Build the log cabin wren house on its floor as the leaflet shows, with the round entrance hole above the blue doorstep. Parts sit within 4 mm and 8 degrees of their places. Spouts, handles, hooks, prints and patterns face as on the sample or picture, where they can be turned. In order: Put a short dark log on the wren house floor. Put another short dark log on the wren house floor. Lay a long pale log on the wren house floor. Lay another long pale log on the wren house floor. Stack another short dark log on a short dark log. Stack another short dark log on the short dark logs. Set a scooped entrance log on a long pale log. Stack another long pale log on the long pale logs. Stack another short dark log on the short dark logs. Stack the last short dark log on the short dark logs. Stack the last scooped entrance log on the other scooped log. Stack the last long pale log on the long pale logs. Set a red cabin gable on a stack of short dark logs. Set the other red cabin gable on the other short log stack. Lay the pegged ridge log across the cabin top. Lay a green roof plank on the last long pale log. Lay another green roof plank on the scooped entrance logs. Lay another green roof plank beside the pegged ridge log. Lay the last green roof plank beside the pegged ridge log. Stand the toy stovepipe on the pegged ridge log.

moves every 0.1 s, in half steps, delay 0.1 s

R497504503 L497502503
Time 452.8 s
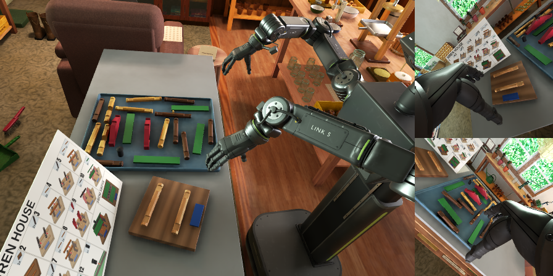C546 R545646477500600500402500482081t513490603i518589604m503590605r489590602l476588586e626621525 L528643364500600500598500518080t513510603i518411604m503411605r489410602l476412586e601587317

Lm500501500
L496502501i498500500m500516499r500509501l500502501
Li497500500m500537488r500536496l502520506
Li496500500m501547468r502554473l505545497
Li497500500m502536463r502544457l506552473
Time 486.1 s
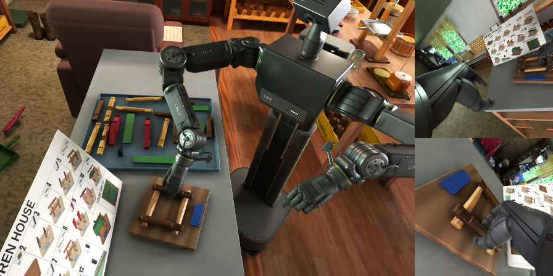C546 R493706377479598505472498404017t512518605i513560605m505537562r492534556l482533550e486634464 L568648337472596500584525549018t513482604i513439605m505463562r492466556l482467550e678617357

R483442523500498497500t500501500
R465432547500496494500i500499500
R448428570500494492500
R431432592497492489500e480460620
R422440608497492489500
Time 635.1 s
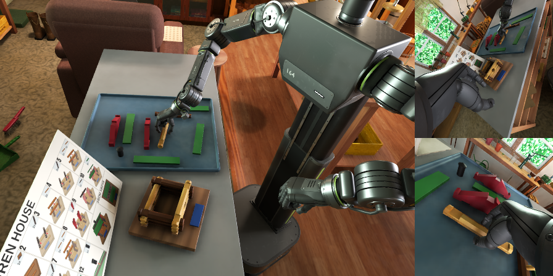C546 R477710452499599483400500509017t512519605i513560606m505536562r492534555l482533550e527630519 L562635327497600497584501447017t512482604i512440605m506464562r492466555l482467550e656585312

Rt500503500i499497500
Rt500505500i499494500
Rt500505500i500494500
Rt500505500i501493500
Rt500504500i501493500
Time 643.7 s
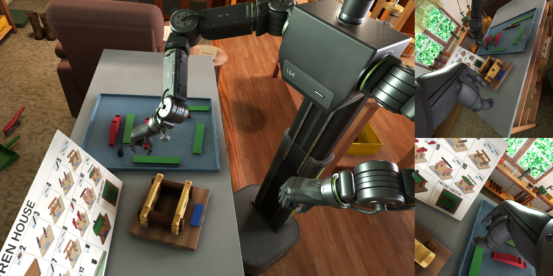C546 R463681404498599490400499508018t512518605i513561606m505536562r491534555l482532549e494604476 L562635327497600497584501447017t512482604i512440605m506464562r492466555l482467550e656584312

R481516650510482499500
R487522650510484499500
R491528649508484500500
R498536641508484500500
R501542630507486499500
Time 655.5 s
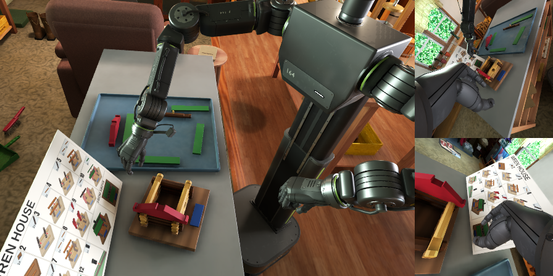C546 R460677382499600499439499421017t512519605i513560605m506536562r492534555l482533550e493597468 L562635327497600497584501447017t512482604i512440605m506464562r492466555l482467550e656584312

R427512631501550501500
R429514632503550500500
R433516633501550499500
R434520635501550499500
R437522635500550500500e509512548
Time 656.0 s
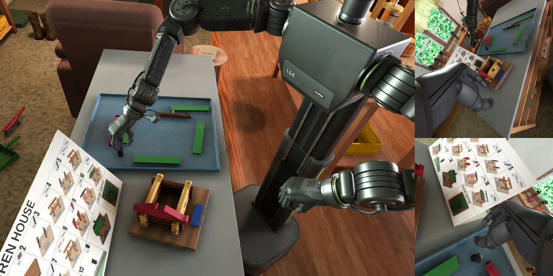C546 R447679404499600500418499442017t512519605i513560605m506536562r492534555l482533550e493598479 L562635327497600497584501447017t512482604i512440605m506464562r492466555l482467550e656585312

R440526635500548500500e507510538
R443530635500548500500
R444534636500546500500
R450538630500542500500
R456542622500538500500
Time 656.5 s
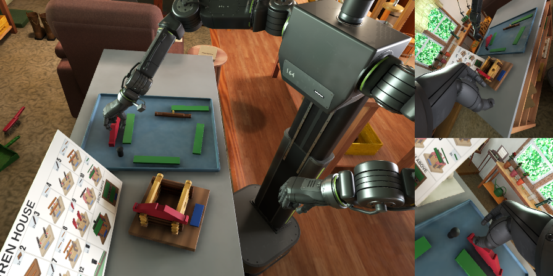C546 R434684431500600500404500474017t512519605i513560605m506536562r492534555l482533550e496601491 L562635327497600497584501447017t512482604i512440605m506464562r492466555l482467550e656585312

R464544605501532501500
R472544585501526501500
R482538561501518501500
R489530540500512500500
R494520523
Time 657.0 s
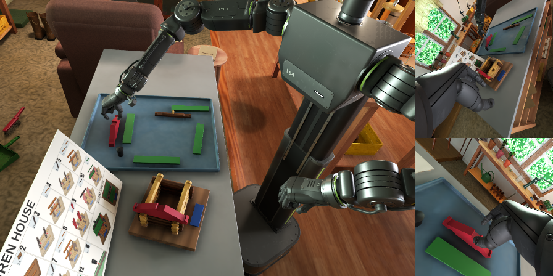C546 R428691448500600500400500491017t512519605i513560605m506536562r492534555l482533550e498604493 L562635327497600497584501447017t512482604i512440605m506464562r492466555l482467550e656585312

R499512513500504500500
hold
hold
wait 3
R501502501
hold
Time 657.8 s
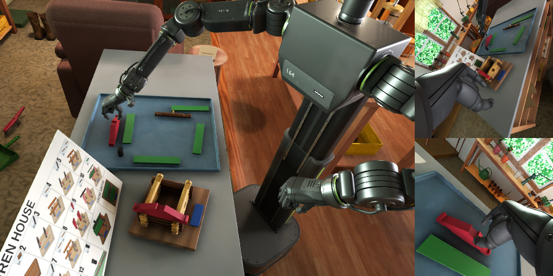C546 R427694450500600500400500495017t512519605i513560605m506536562r492534555l482533550e498606492 L562635327497600497584501447017t512482604i512440605m506464562r492466555l482467550e656585312

hold
R501502501
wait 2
R500512503
R499522501e496510470
R499536501
R500544500500498500500
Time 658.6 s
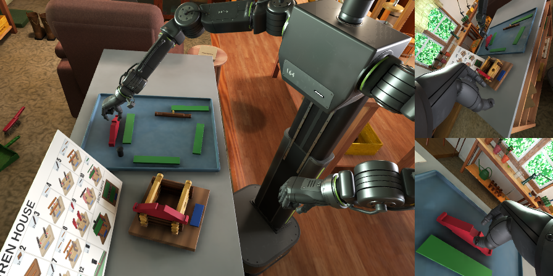C546 R427696450500600500400500495017t512519605i513560605m506536562r492534555l482533550e498607490 L562635327497600497585501447017t512482604i512440605m506464562r492466555l482467550e656584312

R501544501
R503540503
R501530504
R501522504
hold
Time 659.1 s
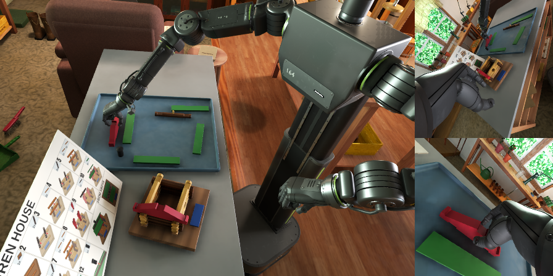C546 R426703450500600500400500494017t512519605i513560605m506536562r492534555l482533550e498611486 L562635327497600497584501447017t512482604i512440605m506464562r492466555l482467550e656584312

hold
hold
Rt500503500i500498500
Rt500505500i500496500
Rt500505500
Rt500505500i500496500
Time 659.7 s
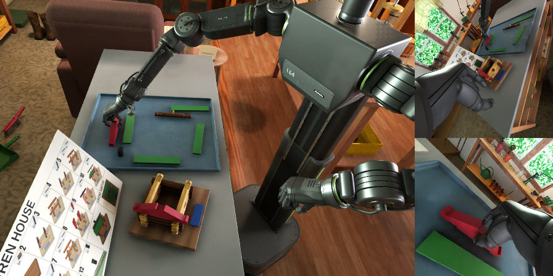C546 R426704450500600500400500494014t512521605i513558605m506536562r492534555l482533550e498612485 L562635327497600497584501447017t512482604i512440605m506464562r492466555l482467550e656584312

Rt500504500i500496500
Rt500504500i500496500
Rt500501500i500499500
Rt501505499i501496499l500500499
Rt501510497i501491497m500500497r500500498l500500498
Rt501511497i501490497l501500498
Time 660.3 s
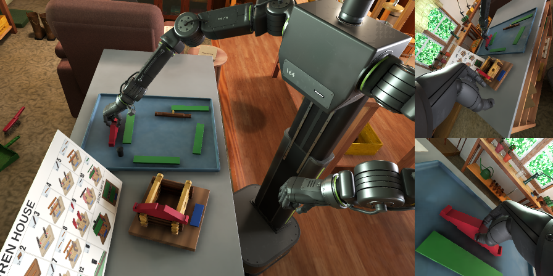C546 R426704450500600500400500494008t513525605i513555605m506537562r492534555l482533550e498612486 L562635327497600497584501447017t512482604i512440605m506464562r492466555l482467550e656584312

R503500503t501511497i501490497r500500497l501500498
R503490503m500500497l501501498
R504478501r500500498
R508458494500496500500m500500497r500500498l500500498
R517442486500488500500
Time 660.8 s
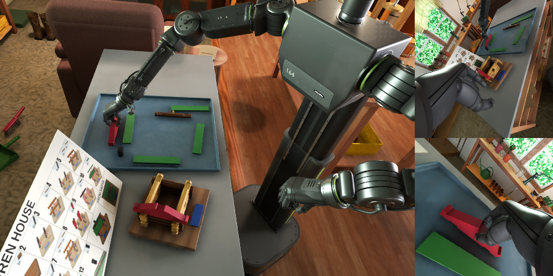C546 R426702450500600500400500494006t513526605i513554605m506537557r492534552l483534547e498612486 L562635327497600497584501447017t512482604i512440605m506464562r492466555l482467550e656584312

R534430466500478500500m500500497r500500498l500500498
R555426447500468500500
R570430429500460500500m500500498r500500498l500501498e496450527
R583436416499454499500
R587446409499452499500m500501499r500501498
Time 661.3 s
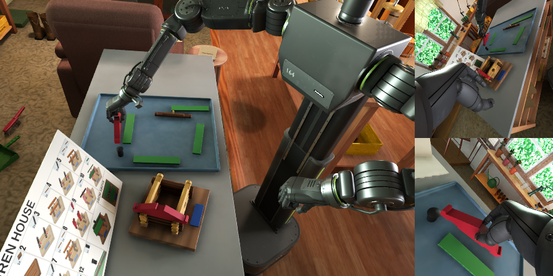C546 R434689441499600501403499477006t513526605i513554605m506537554r492533549l482534544e498603494 L562635327497600497584501447017t512482604i512440605m506464562r492466555l482467550e656584312

R590456409499450499500
R588464407499448499500
R588470407499448499500e489482475
R588476407500448500500i502490497r499501499l500501499
R587480409500448500500
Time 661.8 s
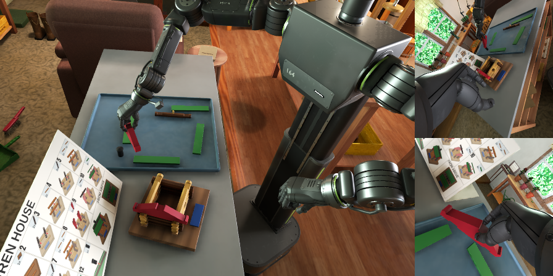C546 R451681423499600500415500447007t513526605i513554605m506538553r492534548l482534543e497598496 L562635327498600497584501447017t512482604i512440605m506464562r492466555l482467550e656584312

R587484409500448500500
R587484409499450499500
R588488407499450499500e484488439
R590490406499450499500e484486431
R591494405500448500500
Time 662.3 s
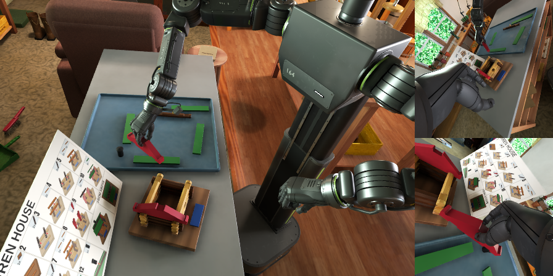C546 R469678403499600500440499420007t513526605i513554605m506538553r491535547l482535542e494595487 L562635327497600497584501447017t512482604i512440605m506464562r492466555l482467550e656584312

R593496403500450500500
R591500405500452500500
R588504407500456500500
R580508419499462499500e498500408
R567512432499470499500e501498417
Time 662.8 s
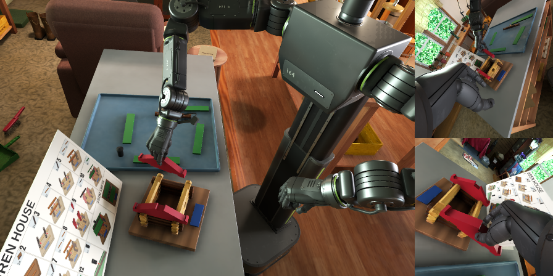C546 R484677386499600500465500406007t513526605i513554605m506538553r491535547l482535542e493595475 L562635327497600497584501447017t512482604i512440605m506464562r492466555l482467550e656584312

R551514452499478499500e502498432
R534514469500484500500e504504448
R518510484
R511504494
hold
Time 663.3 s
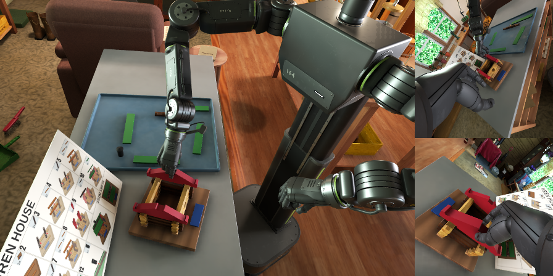C546 R492680377499600500478500402007t513526605i513554605m506538553r491535547l482535542e493595464 L562635327497600497584501447017t512482604i512440605m506464562r492466555l482467550e656584312

hold
hold
hold
R501506504
R500512506500502500500
R501516507
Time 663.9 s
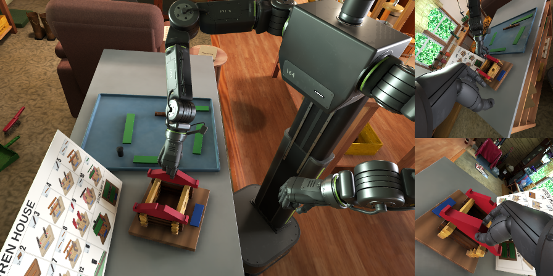C546 R492680377499600500478500402007t513526605i513554605m506538553r491535547l482535542e493595464 L562635327497600497584501447017t512482604i512440605m506464562r492466555l482467550e656584312

R501516507499502501500
R500516506499502501500
R501516504
R501516504
R503514503
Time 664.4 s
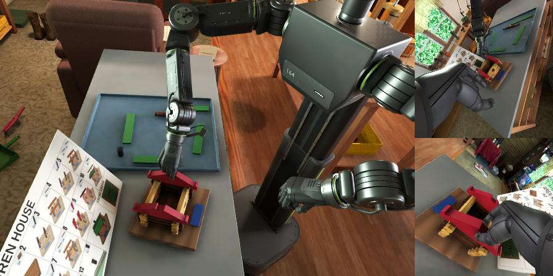C546 R492683378499600500477500403007t513526605i513554605m506538553r491535547l482535542e493598465 L562635327497600497584501447017t512482604i512440605m506464562r492466555l482467550e656584312

R503512503
R501512504
R501508504
R501506504t501508497i501493498r500501500
Rt500503499i500497499
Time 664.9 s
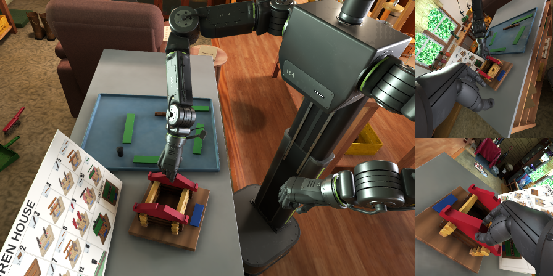C546 R492685378499600500477500403007t513526604i513554605m506538553r491535547l482535542e494600464 L562635327497600497584501447017t512482604i512440605m506464562r492466555l482467550e656584312

Rt500499500i500501500r500499500
Rt500499500i500501500r500499500
Rt500498500i500502500
Rt500497500i500502500
Rt500494500i500505500m500500501r500500501l500499501
Ri500504500m500499505r500500503l501498502
Ri500502500r500501505l500499503
Rm499500505r500499505l500499503
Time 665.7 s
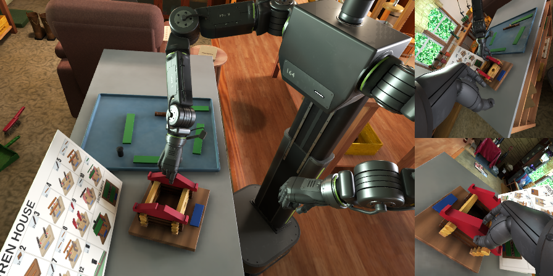C546 R492685378499600500477500403017t512519605i513560605m506537556r492534549l482534544e494600464 L562635327497600497584501447017t512482604i512440605m506464562r492466555l482467550e656584312

Rm499500505l500499505
Rr500500502
Rm500500502r500500502
Rm500500501
Rm500500501r500500502l501500501
hold
Rr500500501
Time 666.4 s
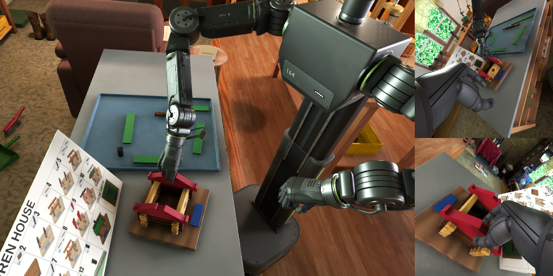C546 R492685378499600500477500403017t512519604i513560605m505536562r492534555l482533550e494600464 L562635327497600497584501447017t512482604i512440605m506464562r492466555l482467550e656584312

R501500504
R501490504
R501476504
R499458513
R495446528500498497500
R483444560500496494500e492432540
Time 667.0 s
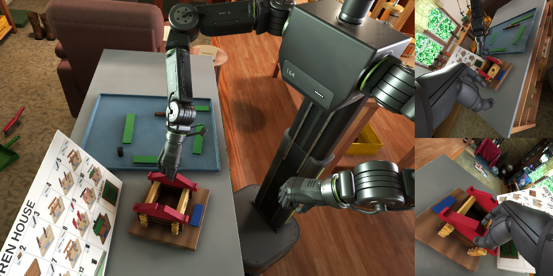C546 R492681378499600500477500403017t512519604i513560605m505536562r492534555l482533550e493598465 L562635327497600497584501447017t512482604i512440605m506464562r492466555l482467550e656584312

R474450592497494492500e495434568
R467462619497494489500e501450593
R463474637497492489500e511474617
R466488646497492486500e522502631
R469496652497490486500e533524634
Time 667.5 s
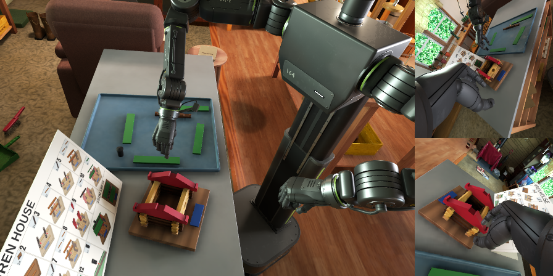C546 R486673396504600499481500402017t512519604i513560605m505536562r492534555l482533550e493588481 L562635327497600497584501446017t512482604i512440605m506464562r492466555l482467550e656585312

R473506653498490484500e542532628
R476510656498488484500e549536618
R478516656498488484500e552530604
R483522654497488483500e552526590
R487528653496488484500e549518576
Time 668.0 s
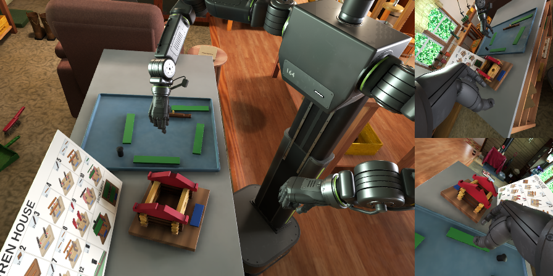C546 R481674425514599499487500401017t512519604i513560605m505536562r492534555l482533550e501593507 L562635327497600497584501447017t512482604i512440605m506464562r492466555l482467550e656585312

R490534653498488484500
R493538650497488486500
R497544649498488484500
R500554646498490484500
R501562641500490486500
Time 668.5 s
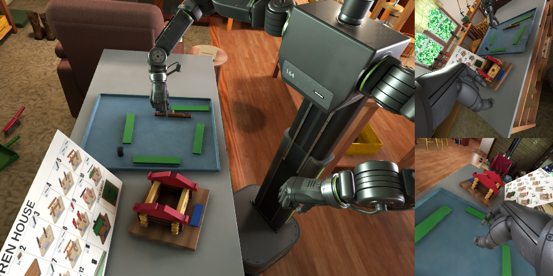C546 R480681453524597498495500400017t512519604i513560605m505536562r492534555l482533550e510596520 L562635327497600497584501447017t512482604i512440605m506464562r492466555l482467550e656585312

R504570630500490489500
R505574617500492489500
R508576595500492492500
R506572573501494493500
R503560548
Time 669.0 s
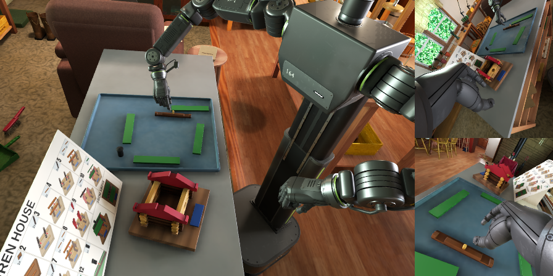C546 R481694476532595499500499400017t512519604i513560605m505536562r492534555l482533550e512601521 L562635327497600497584501447017t512482604i512440605m506464562r492466555l482467550e656585312

R503546531500496497500
R503528517
hold
hold
hold
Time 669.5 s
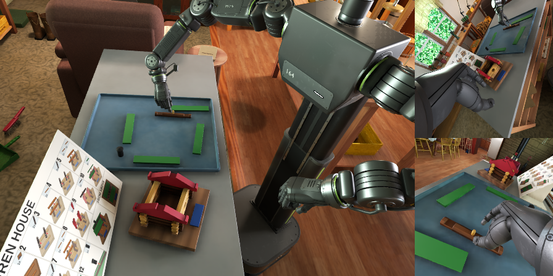C546 R481700480534594500502499400017t512519604i513560605m505536562r492534555l482533550e511606518 L562635327497600497584501447017t512482604i512440605m506464562r492466555l482467550e656585312

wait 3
R500504503
hold
hold
R500502503
hold
hold
R500512503
R500522503501500499500e501524487
R500536503
R500544503
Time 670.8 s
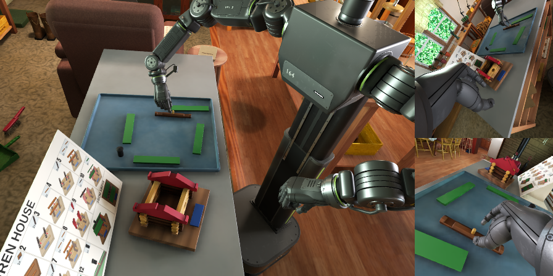C546 R481703481535594501502500400017t512519604i513560605m505536562r492534555l482533550e511609517 L562635327497600497584501447017t512482604i512440605m506464562r492466555l482467550e656585312

R500546503
R501540501e504538479
R501532501
R503522503
R501514504
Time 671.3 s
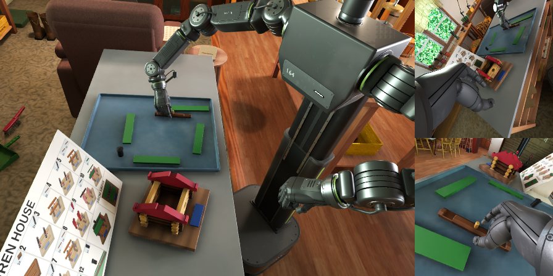C546 R481710480535594501502500400017t512519604i513560605m505536562r492534555l482533550e512616513 L562635327497600497584501447017t512482604i512440605m506464562r492466555l482467550e656584312

hold
hold
Rt500503500i499498500
Rt500505500i499496500
Rt500505500
Rt500505500i500496500
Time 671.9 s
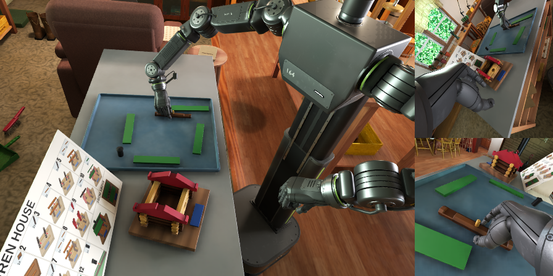C546 R481710481535594501502500400013t513522604i512558605m505536562r492534555l482533550e512616513 L562635327497600497584501447017t512482604i512440605m506464562r492466555l482467550e656584312

Rt500504500i500495500
Rt500504500
Rt500501500i500499500
Rt500505498i501495498m500500499r500500499l500500499
Rt500507498i501493498m500500497r500500497l500500498
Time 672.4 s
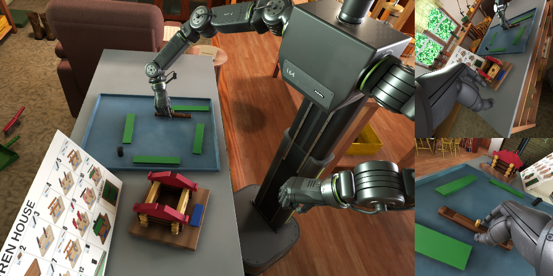C546 R481710481535594501502500400008t513525605i513555605m505536562r492534555l482533550e512616513 L562635327497600497584501447017t512482604i512440605m506464562r492466555l482467550e656584312

R501492501t500508498i501492498
R501478501500502500500t501508498m500500497l501500498
R499458496500506500500m500500497r500500498l501500498e509472528
R493440490500512500500r500500498
R486420472500522500500m500500497r500500498l500500498
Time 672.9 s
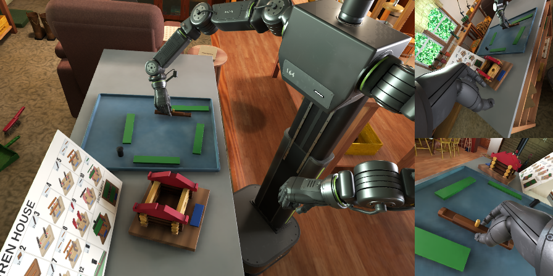C546 R481707480535594501501500400007t513526604i513554605m505537558r492534552l483533547e512614515 L562635327497600497584501447017t512482604i512440605m506464562r492466555l482467550e656584312

R476406453500530500500
R467400434499538501500m500500498r500501498l500501498
R461402420497544500500
R458410408497548500500
R458416400499550499500
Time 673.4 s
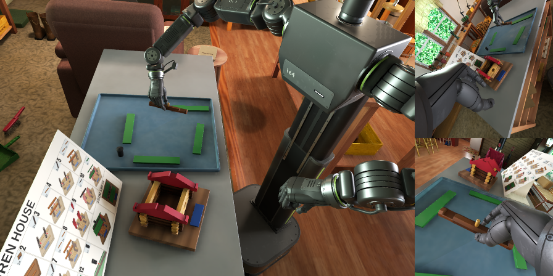C546 R475689469534594494479501402007t513526604i513554605m505537555r492535549l482534545e514604522 L562635327497600497584501447017t512482604i512440605m506464562r492466555l482467550e656584312

R460426396499550499500m500501499r500501499l500501499
R461432391497552500500
R462440390497552500500
R467446389497552500500
R471450387497552500500e462490456
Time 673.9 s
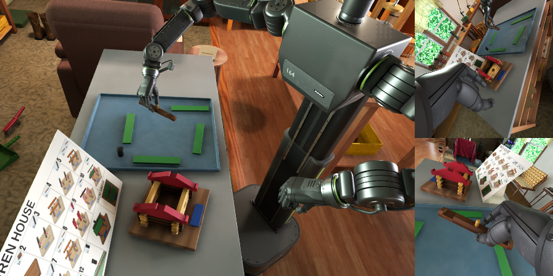C546 R468675448530594483448501414007t513526604i513554605m505538554r492535548l482535544e513600522 L562635327498600497584501447017t512482604i512440605m506464562r492466555l482467550e656584312

R475454386497552500500
R479458384499552501500
R486462383499550501500
R491466381499550501500
R495468380497552503500
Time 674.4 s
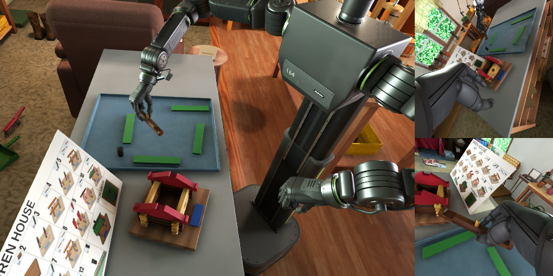C546 R463667423522594474421502438007t513526604i513554605m505538554r492535548l482535544e505598512 L562635327498600497584501447017t512482604i512440605m506464562r492466555l482467550e656584312

R502472378497554503500
R510476375497554503500
R522484375497554503500
R532488374497554503500e467540372
R546496377499554501500e474542362
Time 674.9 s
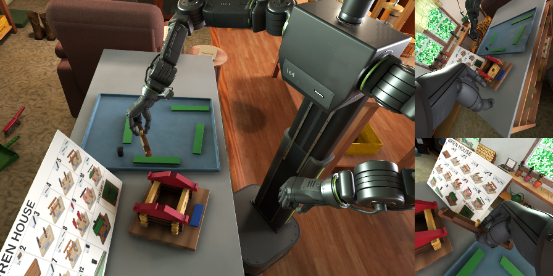C546 R464663401513594469406501465007t513526604i513554605m505538554r492535548l482535544e499602499 L562635327498600497584501447017t512482604i512440605m506464562r492466555l482467550e656584312

R559504378497552500500e479532350
R574514382497552500500e492536343
R584524389499550501500e505538339
R591538402499548501500e514530343
R590548417500542500500e520512349
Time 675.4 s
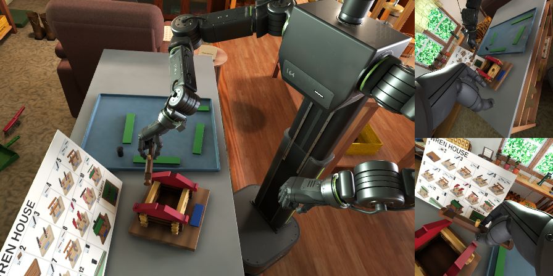C546 R476665378502594466400501498007t513526604i513554605m505538554r492535548l482535544e496609473 L562635327498600497584501447017t512482604i512440605m506464562r492466555l482467550e656585312

R577552439499536501500e523500365
R562554457500530500500e523492388
R542548474501522501500e522494412
R527536487500516500500e518496436
R516524496e512498462
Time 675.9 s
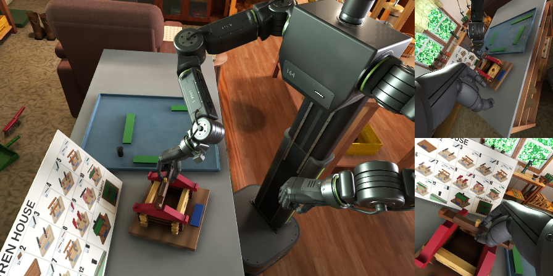C546 R489674367494594466402501520007t513526604i513554605m505538554r492535548l482535544e499610450 L562635327497600497584501447017t512482604i512440605m506464562r492466555l482467550e656584312

hold
hold
hold
hold
R500506503497500503500
R500510503496500504500e504498487
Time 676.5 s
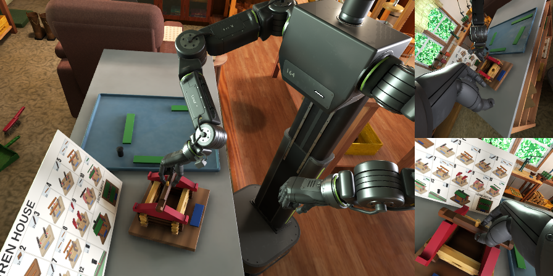C546 R490677366493594466403501522007t513526604i513554605m505538554r492535548l482535544e500610446 L562635327497600497584501447017t512482604i512440605m506464562r492466555l482467550e656584312

R501514504494500506500e504496484
R500514506494500506500e504494484
R500516506e504498487
R499514504497500503500
R500514503
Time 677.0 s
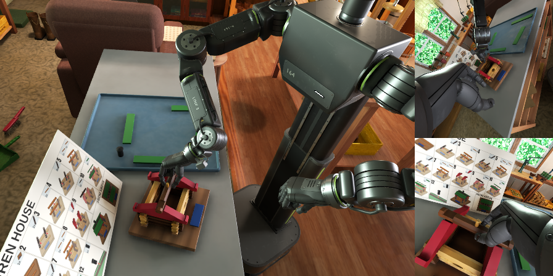C546 R490679366490592463403498523007t513526604i513554605m505538554r492535548l482535544e500609445 L562635327497600497584501447017t512482604i512440605m506464562r492466555l482467550e656584312

R500514503
R501512504
R501512504
hold
Rt501505499i501494499
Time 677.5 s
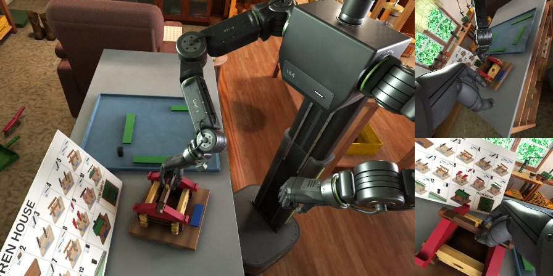C546 R490681366489592463403498523007t513526604i513554605m505538554r492535548l482535544e501610445 L562635327497600497584501447017t512482604i512440605m506464562r492466555l482467550e656585312

Rt500502500i500498500
Rt500499500i500501500
Rt500499500i500501500
Rt500498500i500502500
Rt500497500i500502500
Rt500495500i500504500m500500501r500500501l500500501
Rm500498503r500500503
Rt500497500m500500505l500499504
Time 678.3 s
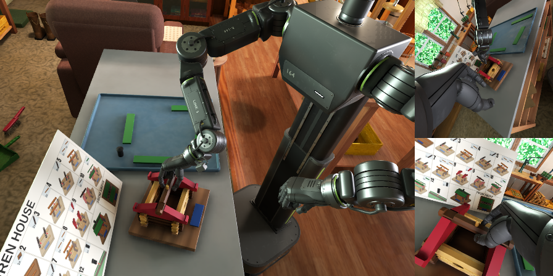C546 R490682366490592463403498523013t513522605i513558606m505538554r492535548l482535544e501611445 L562635327497600497584501447017t512482604i512440605m506464562r492466555l482467550e656585312

Rt500498500m500500505r500500503
Rm500500505r499500503
Rm500499503
Rm500500502l500500501
Rm500500501r500500501l500500501
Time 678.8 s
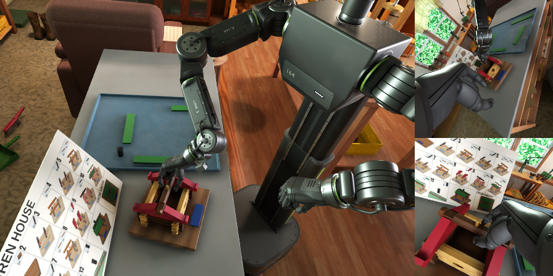C546 R490682366490592463403498523017t512519605i513561606m505536561r491535553l482534548e501611445 L562635327497600497584501447017t512482604i512440605m506464562r492466555l482467550e656585312

Rl500500501
Rm500500501l500500501
Rr500499501
hold
hold
Rr500499501
hold
hold
R501500504
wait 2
R501488504
R499476507
R489462517500498500500
R475456534t500498500i500502500
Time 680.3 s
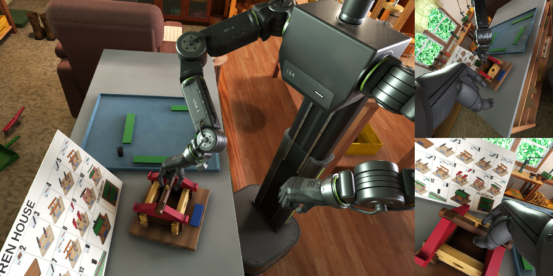C546 R490680366490592463403498522017t512519605i513561606m505536562r491534556l481534549e501610445 L562635327497600497584501447017t512482604i512440605m506464562r492466555l482467550e656585312

R455456557501494499500t500493500i500506500e472458554
R437460581504492499500e469454574
R423470601506490497500e471456592
R417480615508490497500e477462603
R416490622508490497500e484468608
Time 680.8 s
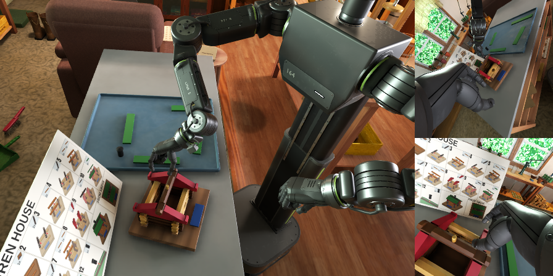C546 R481673376491593464402498519026t512512605i513566606m505536562r491534556l481534549e495603457 L562635327497600497584501446017t512482604i512440605m506464562r492466555l482467550e656584312

R416496625508488497500e492474608
R419506628508488497500e499476609
R423510629508488500500e505480598
R426518632508488500500e511484595
R429522632508488500500e515488588
